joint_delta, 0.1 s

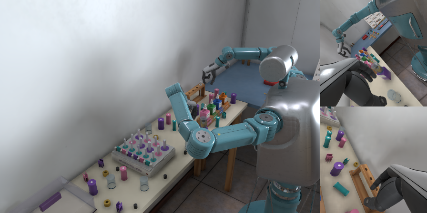R joints 119 52 -99 93 90 -57 16, 623 -240 962, 0 0 -100, 89 46 1, 13, tips 15 27 125, 15 66 126, 7 43 70. L joints 107 66 -73 105 124 -83 -47, 458 250 998, 0 0 -100, 0 100 0, 52, tips 15 -14 125, 21 -81 126, 4 -80 126. Torso joints 190. Base. Camera -172 1290 1784, 53 -68 -50, -80 -60 -2

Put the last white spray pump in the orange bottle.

R474449515330566500360499t500499500i500500500m499500502 L501500501500501499501501t500500500i500500500m500500500 B500500500
